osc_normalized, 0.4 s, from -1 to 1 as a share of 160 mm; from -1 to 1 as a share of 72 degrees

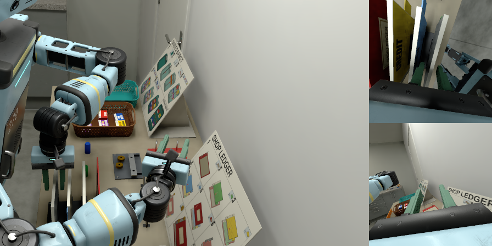R 532 -159 327, 28 94 17, 96 -28 -1, 44. L 207 -105 125, 0 0 -100, -99 -13 0, 31. Base. Camera 417 -1147 965, 11 86 -50, 99 -7 11

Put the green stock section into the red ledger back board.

[0.000, 0.000, 0.000, 0.000, 0.000, 0.000, 0.21, -0.002, 0.000, -0.006, 0.000, 0.000, 0.000, 1.00, 0.000, 0.000, 0.000]
